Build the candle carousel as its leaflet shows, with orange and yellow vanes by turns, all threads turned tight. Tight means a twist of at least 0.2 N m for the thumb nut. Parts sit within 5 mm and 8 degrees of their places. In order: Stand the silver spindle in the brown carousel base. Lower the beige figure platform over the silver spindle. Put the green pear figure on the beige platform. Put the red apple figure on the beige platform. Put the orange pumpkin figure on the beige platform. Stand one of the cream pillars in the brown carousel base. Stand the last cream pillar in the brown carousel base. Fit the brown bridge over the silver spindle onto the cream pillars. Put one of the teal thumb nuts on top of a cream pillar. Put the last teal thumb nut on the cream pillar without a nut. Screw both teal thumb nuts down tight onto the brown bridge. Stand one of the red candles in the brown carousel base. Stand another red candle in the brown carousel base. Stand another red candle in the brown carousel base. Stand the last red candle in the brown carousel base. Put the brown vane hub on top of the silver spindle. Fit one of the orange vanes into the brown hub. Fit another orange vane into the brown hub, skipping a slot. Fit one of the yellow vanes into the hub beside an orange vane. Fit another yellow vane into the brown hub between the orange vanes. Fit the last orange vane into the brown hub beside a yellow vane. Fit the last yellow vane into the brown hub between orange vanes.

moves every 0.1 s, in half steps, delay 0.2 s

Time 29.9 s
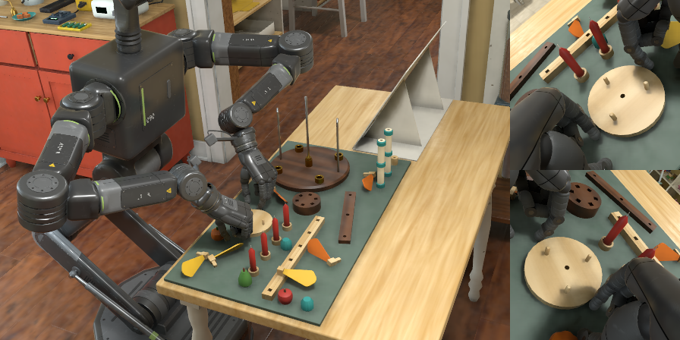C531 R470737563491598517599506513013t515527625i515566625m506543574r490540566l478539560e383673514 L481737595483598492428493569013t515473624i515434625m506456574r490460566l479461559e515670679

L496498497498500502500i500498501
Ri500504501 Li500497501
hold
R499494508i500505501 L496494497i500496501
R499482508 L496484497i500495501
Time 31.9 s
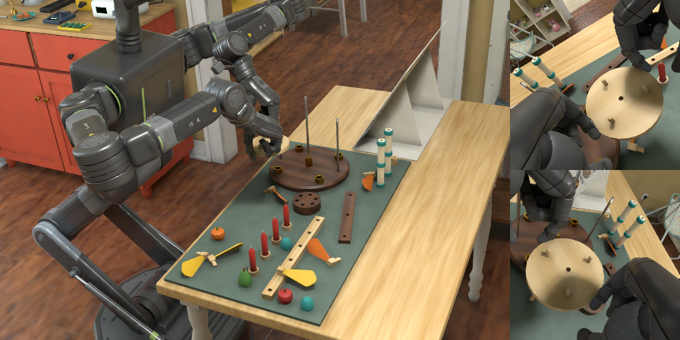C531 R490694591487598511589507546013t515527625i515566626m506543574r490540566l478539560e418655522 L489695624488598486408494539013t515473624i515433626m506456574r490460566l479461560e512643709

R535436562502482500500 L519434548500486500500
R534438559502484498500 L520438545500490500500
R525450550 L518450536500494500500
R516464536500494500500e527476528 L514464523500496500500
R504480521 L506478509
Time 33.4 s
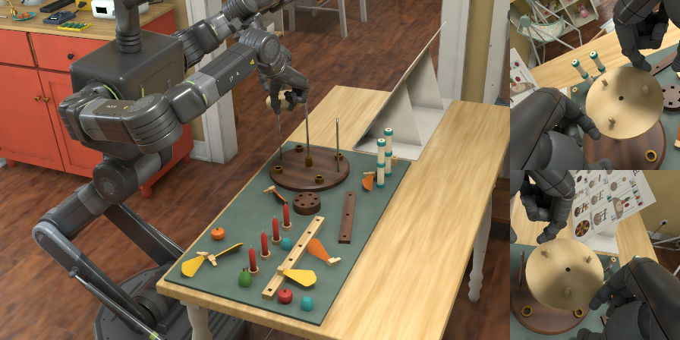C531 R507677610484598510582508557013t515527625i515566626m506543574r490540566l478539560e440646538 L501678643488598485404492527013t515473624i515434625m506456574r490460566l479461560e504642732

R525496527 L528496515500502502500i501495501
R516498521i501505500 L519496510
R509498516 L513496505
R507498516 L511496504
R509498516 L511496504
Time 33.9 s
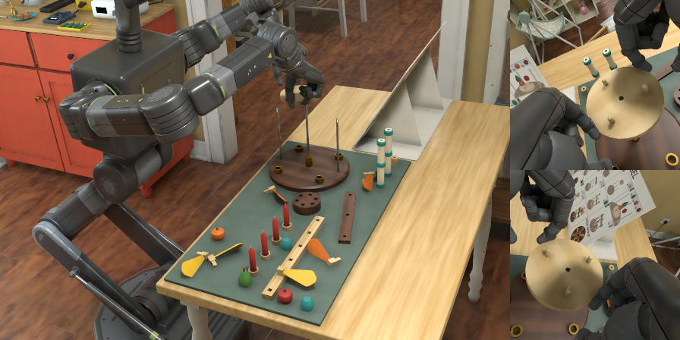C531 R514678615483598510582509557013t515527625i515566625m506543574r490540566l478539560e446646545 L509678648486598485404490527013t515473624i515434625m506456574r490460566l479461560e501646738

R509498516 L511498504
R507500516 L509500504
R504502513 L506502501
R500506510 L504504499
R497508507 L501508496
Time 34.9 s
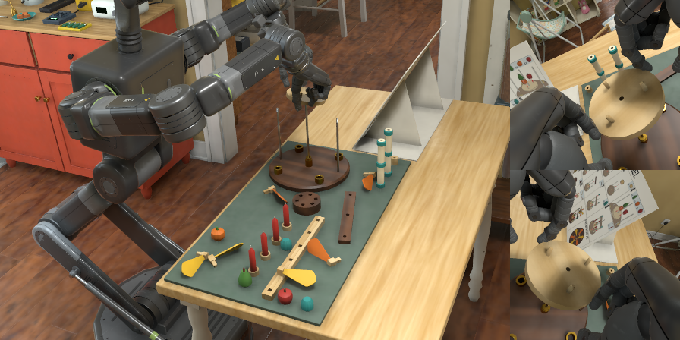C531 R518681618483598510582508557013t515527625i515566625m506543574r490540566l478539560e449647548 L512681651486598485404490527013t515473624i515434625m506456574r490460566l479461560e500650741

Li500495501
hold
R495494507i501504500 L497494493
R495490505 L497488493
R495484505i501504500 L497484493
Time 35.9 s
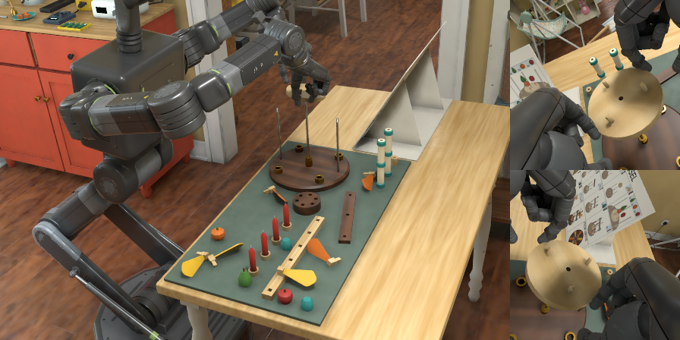C531 R517677618483598510582509557013t515527625i515567625m506543574r490540566l478539560e448645548 L512678650486598485404490527013t515473624i515433626m506456574r490460566l479461560e500648741

R450496472 L452496462e516478460
R450496474 L450496462e516476458
R452496477 L454496465i501495501e512472458
R453498477 L457496467
R463496483i501504500 L465496471
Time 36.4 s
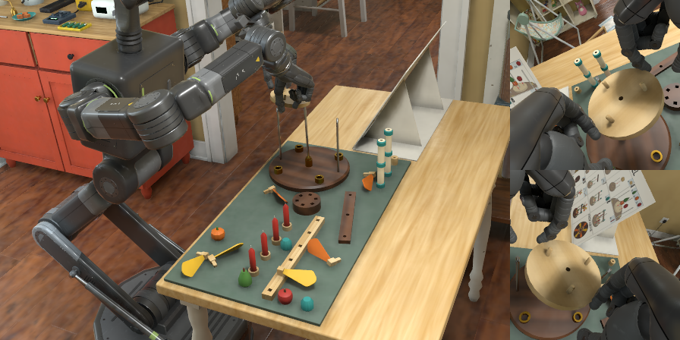C531 R505677609483598510582508557013t515527625i515566626m506543574r490540566l478539560e438645537 L499677641486598485404491527013t515473624i515434625m506456574r490460566l479461559e504641730

R477496494 L479496482
hold
hold
L499496496
hold
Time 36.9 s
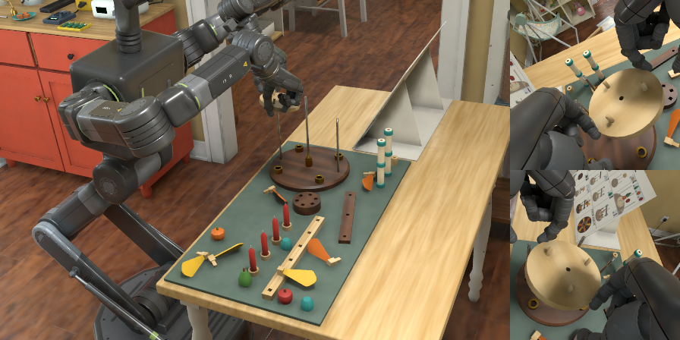C531 R500677606483598510582508557013t515527625i515566625m506543574r490540566l478539560e434646533 L495678638486598486404490527013t515473624i515434625m506456574r490460566l479461560e505638725

Li500495501
R493498505503498496500i501505502 L497496493499502494500
R493498505505498487500 L497498493501502486500
R491500506506498481500 L495498495504502480500
R491500506506498479500 L493498493504502478500
R491502504506498479500 L493498493502502478500i501496501
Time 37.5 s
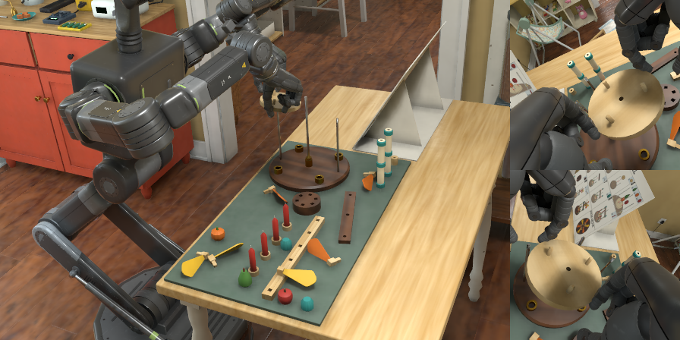C531 R500678606489599511582503557013t515527625i515567626m506543574r490540566l478539560e432647531 L495678638492599487404496527013t515473624i515433625m506456574r490460566l479461560e506637723

R491502506506498481500 L495500493502504480500
R493500507503498486500 L497498495503504486500
Ri501505500
L499496496498500498500
L499498496
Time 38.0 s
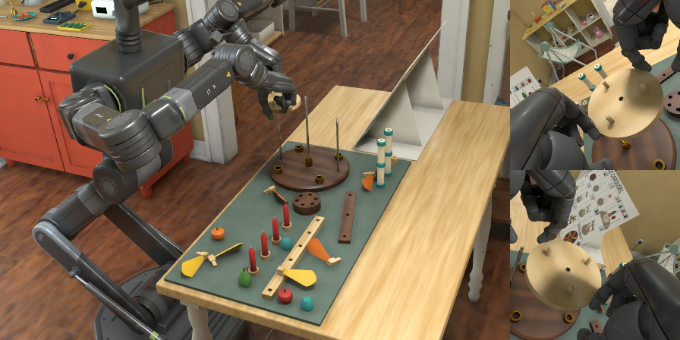C531 R500678605504599514582488556013t515527625i515566626m506543574r490540566l478539560e427650527 L495678638507599491405510529013t515473624i515434625m506456574r490460566l479461559e506634719

Ri500505501
hold
R505498515i500505501 L509496504
R521498526 L524496515
R536498537 L538498526
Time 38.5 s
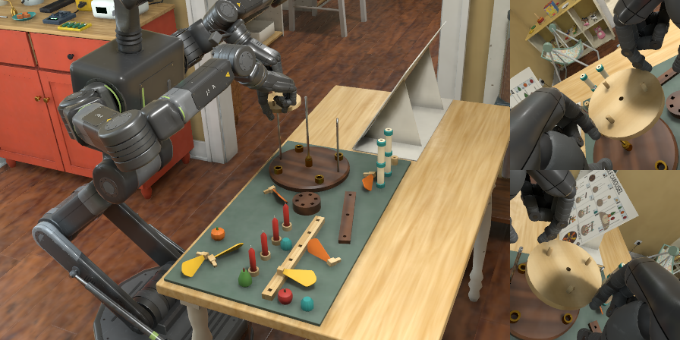C531 R500678605504599514582488556013t515527625i515566625m506543574r490540566l478539560e428650528 L495678638508599490405510528013t515473624i515434625m506456574r490460566l479461560e506634720

R543498543 L545498531
R539498540 L541498528
R531498532e531492528 L535496521
R520498524502498498500 L524496513
R513496519i501504501 L515496507
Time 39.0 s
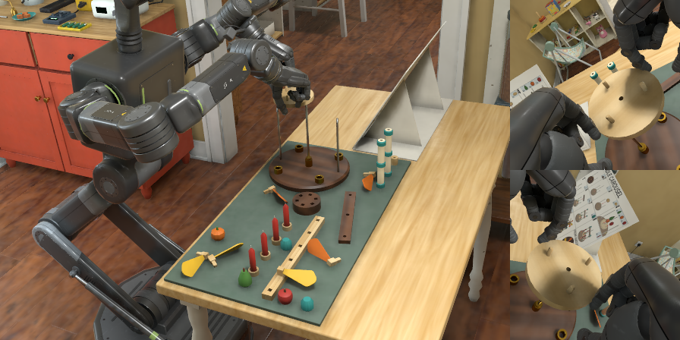C531 R511679613504599514582489556013t515527625i515567625m506543574r490540566l478539560e438649536 L505678646507599490404510528013t515473624i515434625m506456574r490460566l479461560e503642733

R509496516 L511496504
R509498516 L511498504e493504517
R509500516 L511498504
R507500516 L511498504
R505502515 L507500503
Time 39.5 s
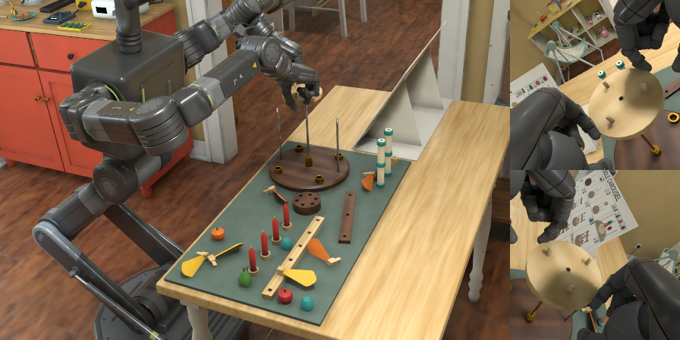C531 R515679616504599515582488556013t515527625i515566625m506543574r490540566l478539560e441649539 L510679649507599490405510528013t515473624i515434625m506456574r490460566l479461559e501644737

R502504513 L504504501
R498508510 L502508498
R497510507 L501510496
R495508507 L499506494
R495504507 Li501495501
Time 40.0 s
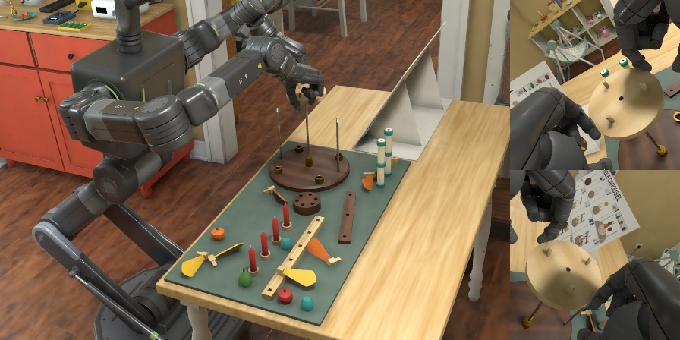C531 R517681618504599515582488556013t515527625i515566625m506543574r490540566l478539560e443650540 L512680651507599490405510528013t515473624i515434625m506456574r490460566l479461560e501646739

L497502495
Ri501505501
R495502507
hold
hold
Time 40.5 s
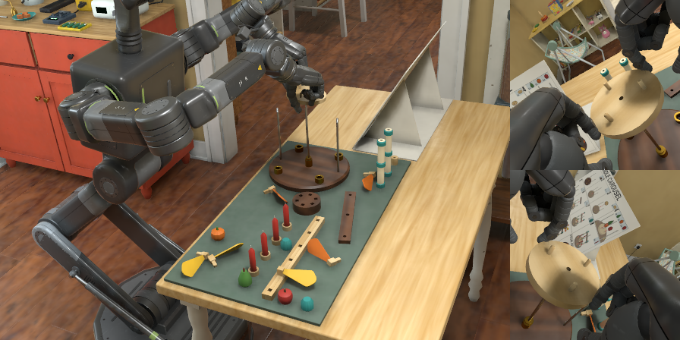C531 R517682618504599515582488556013t515527625i515566625m506543574r490540566l478539560e443650540 L512681651508599490404510528013t515473624i515434626m506456574r490460566l479461560e501646739

R493490507 L495490495
R493484507 L495484493
R495480507 L497482493
R495482507 L497482493
R482488499 L486486487
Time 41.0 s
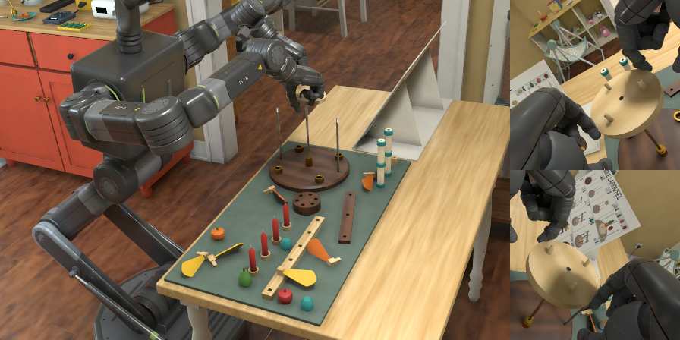C531 R517681618504599515582488556013t515527625i515566626m506543574r490540566l478539560e443650540 L512680651508599490404510528013t515473624i515433626m506456574r490460566l479461559e501646739

R468494488 L470490476
R455496477 L458494466
R450496474e465500469 L453496460
R448496474e459494468 L453496460
R450496476e461498470 L452496462
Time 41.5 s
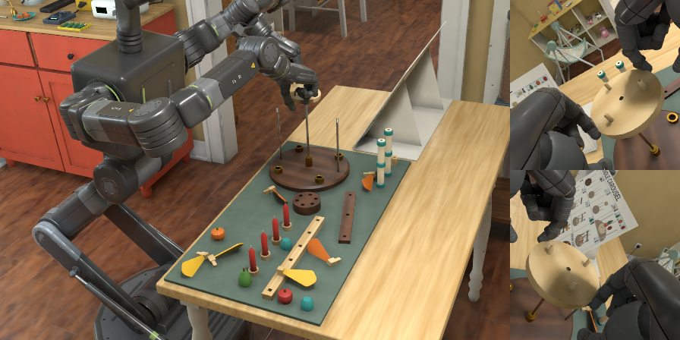C531 R512678614504599515582488556013t515527625i515566626m506543574r490540566l478539560e439649536 L507678647508599490404510528013t515473624i515433626m506456574r490460566l479461560e503642734

R453498479 L456496465
R457498482 L459496468
R471496490 L474496479
Ri501505500 Li500496500
L497498495
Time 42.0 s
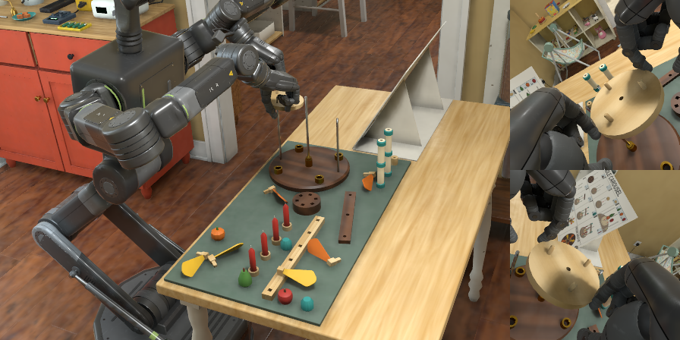C531 R500678606505599515582488556013t515527625i515566626m506543574r490540566l478539560e427650527 L495678638508599490405510528013t515473624i515434626m506456574r490460566l479461559e506634719

R496498509
hold
hold
R495498505501498494500i501505501 L497496495500502492500e497488493
R495500507503498486500 L497498495501504486500i501494501
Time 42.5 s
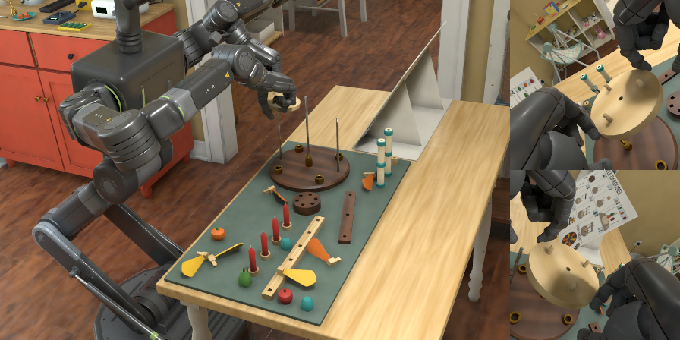C531 R500678606504599515582488556013t515527625i515566625m506543574r490540566l478539560e427650527 L495678638508599490404510528013t515473624i515435625m506456574r490460566l479461560e506634718

R493502507503500482500i501505502 L497500495503504482500
R493504507503500482500 L497500495503502484500i501494502
R495502505503498484500 L497498493500502488500
R495500507505498485500 L499496494500502492500
R494498509
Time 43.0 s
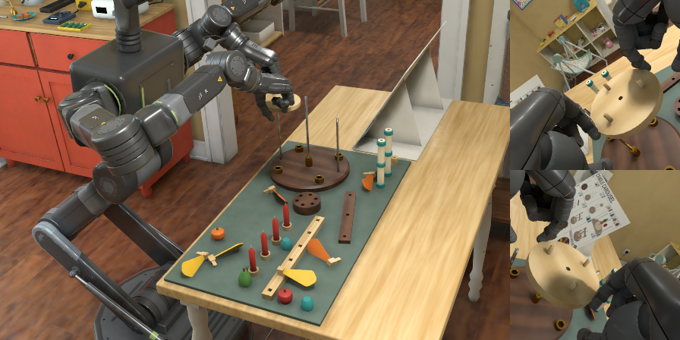C531 R500679605517597516580477555013t515527625i515567626m506543574r490540566l478539560e423652524 L495679638519598492407520529013t515473624i515433626m506456574r490460566l479461560e506631714

R494498509501496496500i500504501
hold
Ri501504500 Li501496500
Ri501504500
R505496515 L508498501
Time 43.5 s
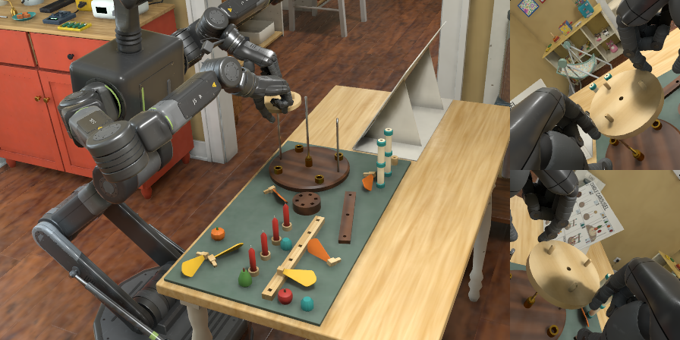C531 R500679605522596517579472555013t515527625i515566626m506543574r490540566l478539560e422653523 L495679638521597493407522529013t515473624i515433626m506456574r490460566l479461559e506630714

R519496526500498502500 L522500512498502502500
R534498537499500506500i501506501 L538500524497502506500
R542498545499498506500 L547500531497502507500
R541496542497498506500 L545500531
R530498534 L536500523495502503500
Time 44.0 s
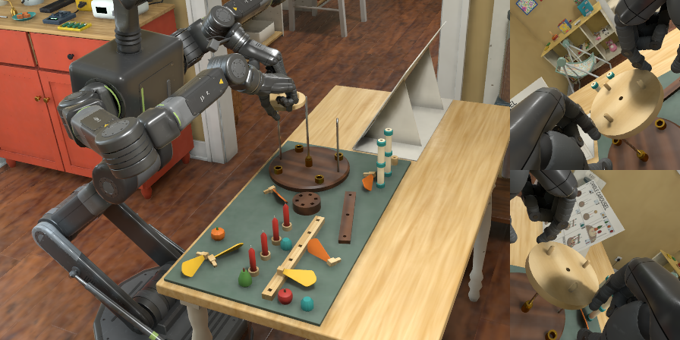C531 R506679609520597517580474554012t515527625i515565625m506543574r490540566l478539560e430652529 L501679642518598492407520529013t515473624i515434625m506456574r490460566l479461560e505637725

R519496526500498502500 L524498515
R512498521i500506501 L517498507i500494501
R511498518500498500500 L513498505498502500500
R509498516 L511498504
R509498516500498500500i501506501e512492512 L511498504
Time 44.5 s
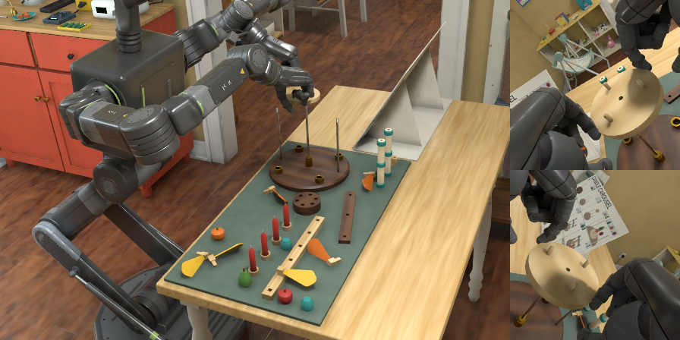C531 R513679615517597515581478555013t515527625i515566625m506543574r490540566l478539560e437651534 L509680648516598490406518529013t515473624i515434625m506456574r490460566l479461560e502643735

R507498518 L511498504500502500500i501495501
R505502515i501505501 L509500504
R504504513 L506502501
R500508510 L501506496
R496510509 L499510496
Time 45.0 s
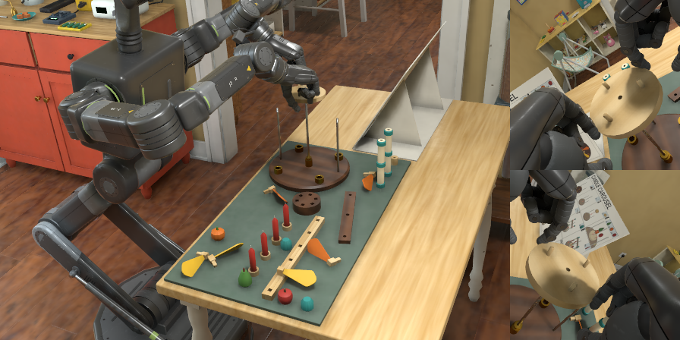C531 R517680618516598515581478554013t515527625i515567625m506543574r490540566l478539560e440650537 L512681650515598490406517529013t515473624i515433625m506456574r490460566l479461560e501646739

R495510507i501504501 L497508493
hold
R495502507
hold
hold
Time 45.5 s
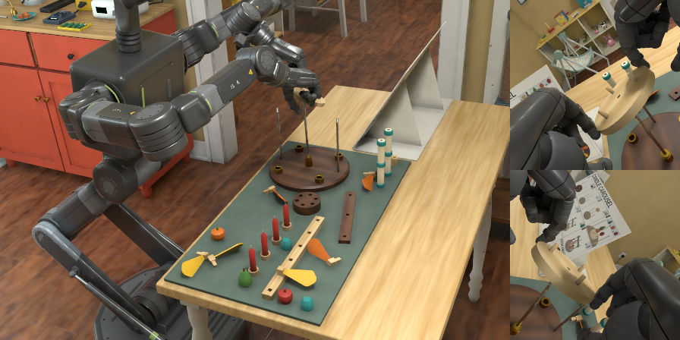C531 R517682618517597515581478554013t515527625i515567626m506543574r490540566l478539560e440651537 L513683650515598490406518529013t515473624i515433625m506456574r490460566l479461560e501647739

R494494509i502503501 L497492495e496490501
R493488507 L497486495e496488501
R488482508502498500500 L493478495
R484478507504498501500i501504500 L487474493502502500500
R476478508504496501500i501504500 L479470492504502499500i501496501
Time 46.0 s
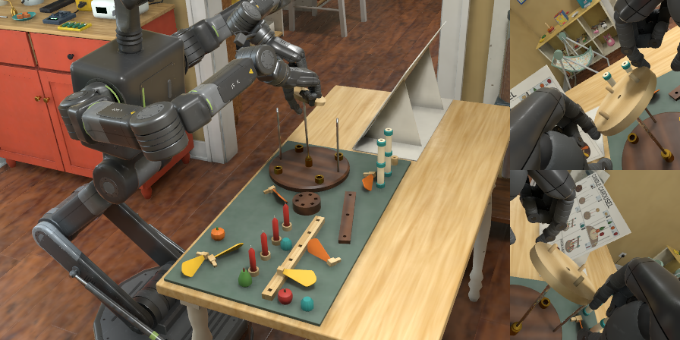C531 R517681618517597515581478554013t515527625i515566626m506543574r490540566l478539560e440650537 L512682651515598490406517529013t515473624i515433625m506456574r490460566l479461560e500645739

R466478506506496501500 L471470492504502499500
R460482505506498501500 L465474491504502501500
R460488505506498501500 L465478491504502501500
R466494506i500506501 L471486492504504501500
R475500505504496501500 L479494494
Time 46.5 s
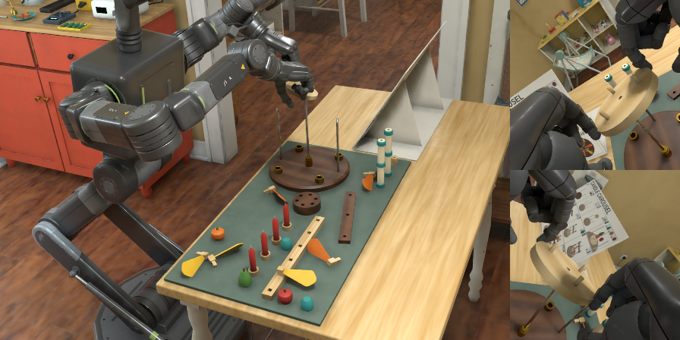C531 R511676618516597519581476553012t515527625i516565625m506543574r490540566l478539560e436649533 L506676650514599494406516530013t515473624i515434625m506456574r490460566l479461560e501639735

R484506507 L487502493502502500500
R493510507 L493508493i501495501
R497510507501498506500 L497510493499502508500
R499506508499498514500 L499506496495502515500
R498504510498496522500 L501504496494502521500
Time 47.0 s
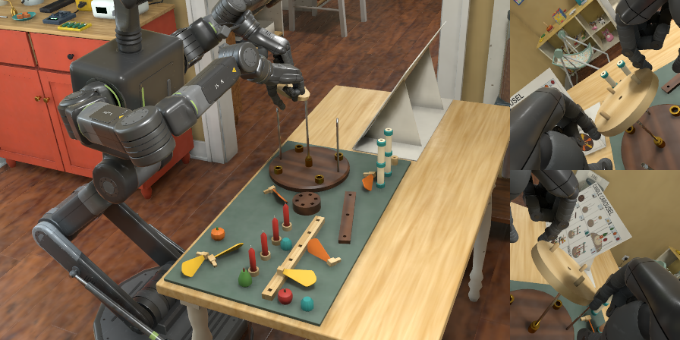C531 R507678617515597521581476553013t515527625i515566625m506543574r490540566l478539560e434651532 L503676650513599496406514531013t515473624i515434626m506456574r490460566l479461559e502639733

R498504510495496526500 L503504496496500524500
R499504508495498526500e524486525 L505504495496500524500
R499502508497498524500i501506502e524488525 L503504494496502524500
R499500508498496522500e522488524 L501502494494502523500
R499500508498496520500i501505501e524496525 L501500494494502519500
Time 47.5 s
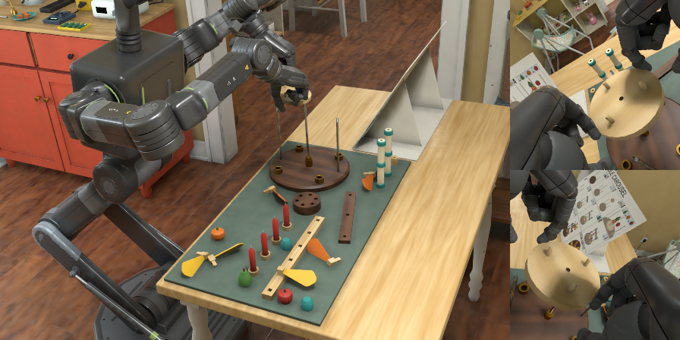C531 R507680618495598518584495553013t515527625i515566625m506543574r490540566l478539560e440649537 L503679650493600493405496530013t515473624i515434626m506456574r490460566l479461560e501643737

R497498507499496514500e515496517 L501498494495502513500
R495498507500498508500e510502510
Re507498507
hold
R495492507 L499490494
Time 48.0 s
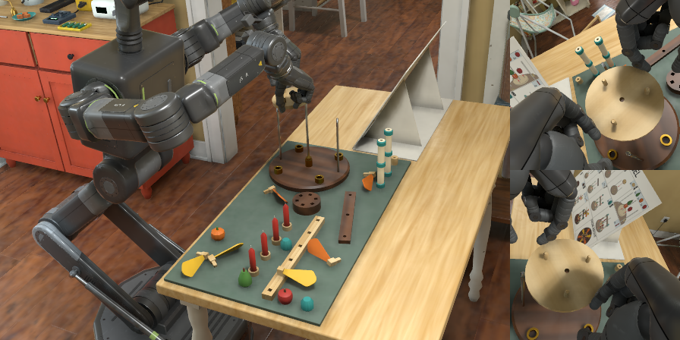C531 R508681618482597516584507554013t515527625i515567626m506543574r490540566l478539560e443648541 L503679650480598491406484530013t515473624i515434626m506456574r490460566l479461560e501645739

R495486507i501504501 L497486493i501494501
R489484502i501504500 L494484489
R485486495 L489484482e503482484
R477490483i502504500 L481488470
R472492474 L475490463
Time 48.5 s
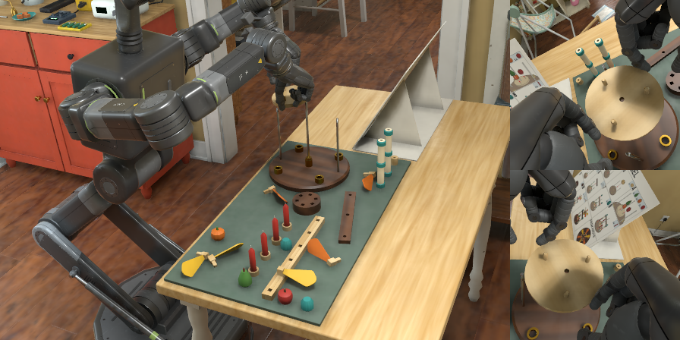C531 R507679617482597516584507553013t515527625i515566625m506543574r490540566l478539560e442647540 L503677649480598491406484530013t515473624i515434626m506456574r490460566l479461560e501643737

R469494470 L471494458
R469496472i501506502 L471494458
R475498479 L476494467i501495500
R482498488i500507502 L484494477498502502500
R488496500 L490496486
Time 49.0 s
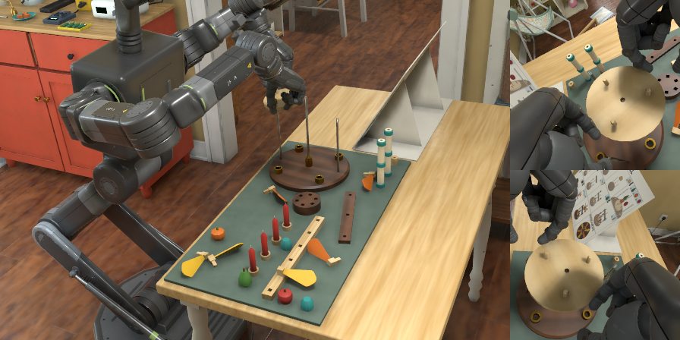C531 R501678609482597516584507554012t515527625i516565625m506543574r490540566l478539560e436648534 L498676642481598491406484530013t515473624i515434626m506456574r490460566l479461560e504639729

R493496505
hold
Ri501504500
R499496508 L501496496498500500500i500494502
R509494516499496504500 L512498502497500504500
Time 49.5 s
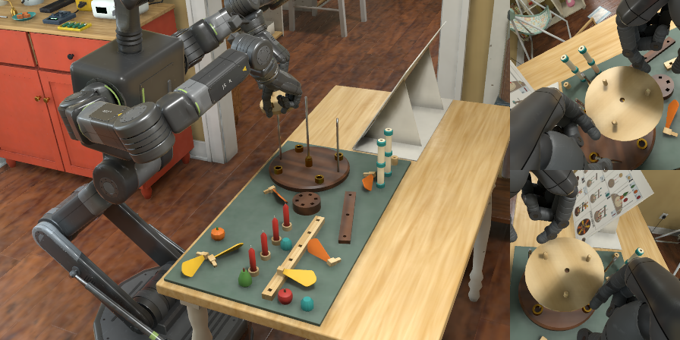C531 R500678607482597516584507554013t515527625i515567626m506543574r490540566l478539560e434649532 L496676639480597491406483531013t515473624i515434625m506456574r490460566l479461560e505638726

R520494524499498508500 L524498511497502507500i501494502
R529494530498498510500 L533498519494502509500
R532492533498498512500e544486547 L537498521494500511500
R532492533498498512500e543482551 L537498521494500511500
R532492533498498512500 L537496519494502511500i501496500
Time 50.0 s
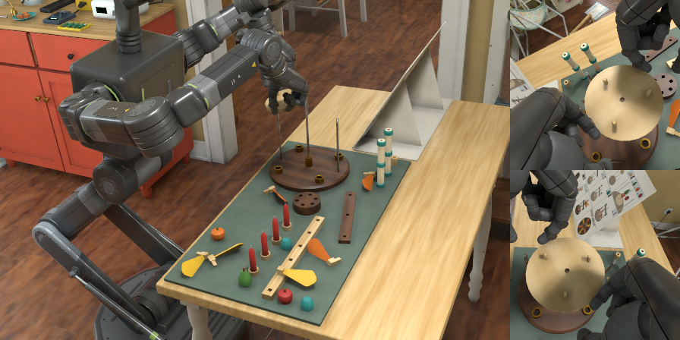C531 R505678610476596514583513554013t515527625i515566625m506543574r490540566l478539560e442647540 L501676643474596489407479531014t515473624i515433626m506456574r490460566l479461560e503643733

R532494533498498512500 L537496519494502511500e488520530
R532492533498498512500 L537498519494502511500e489518526
R529494530498496510500 L532498516494500509500e490512520
R524494525499496508500 L526496513494500509500e493512515
R513496519499498506500 L515496505
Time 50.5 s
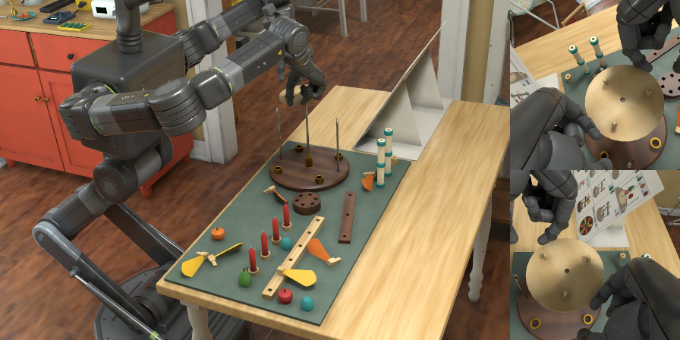C531 R514676617465593511581524553013t515527625i515566625m506543574r490540566l478539560e452644554 L511677649464592485410469531013t515473624i515434625m506456574r490460566l479461560e500648740

hold
hold
hold
R495496507i501505502
hold
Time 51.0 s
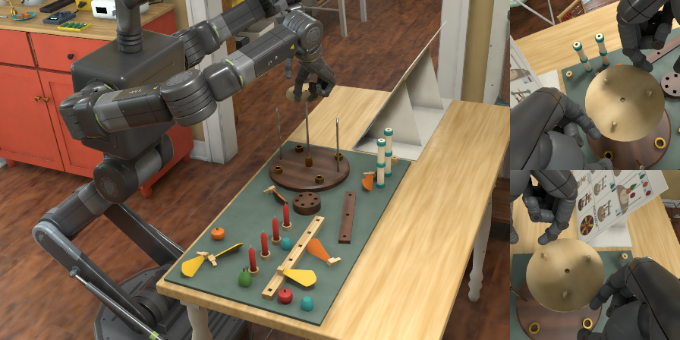C531 R517676618462592509580528552013t515527625i515566625m506543574r490540566l478539560e454643558 L514677651460590484411467532013t515473624i515434625m506456574r490460566l479461560e500649742

L499496496500502500500
R497500507506498503500 L499494494502502502500
R497502506507498503500i502504500 L497494493503502505500
R497502506507496505500 L497496493503502505500i501495501
R495502507 L499498494
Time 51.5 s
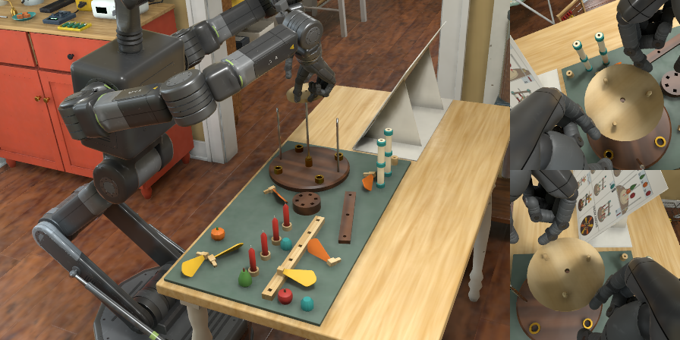C531 R518677619461591511580528553013t515527625i515567626m506543574r490540566l478539560e454644558 L514676651459590486412465531013t515473624i515434625m506456574r490460566l479461560e501648740

R495504507506498503500 L499500494502500502500
R495506507 L497504493
R495508507 L495506493
R495506507i501506501 L497506493
hold
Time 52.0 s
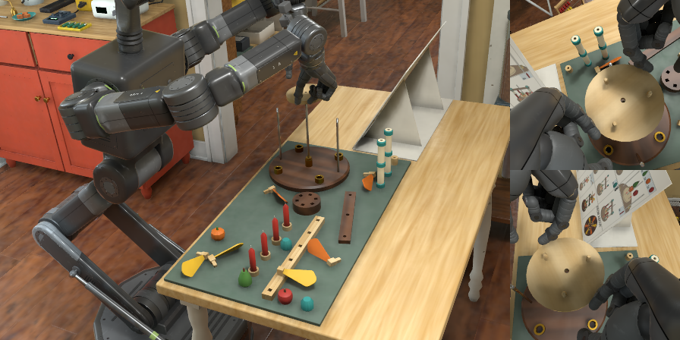C531 R518679618458590513579529554013t515527625i515566625m506543574r490540566l478539560e455646558 L514677651456589488413461530013t515473624i515434625m506456574r490460566l479461560e501648739

hold
hold
R495514507 L495512493498502500500
R495530507 L495530493
R495544507i500506501 L495544495
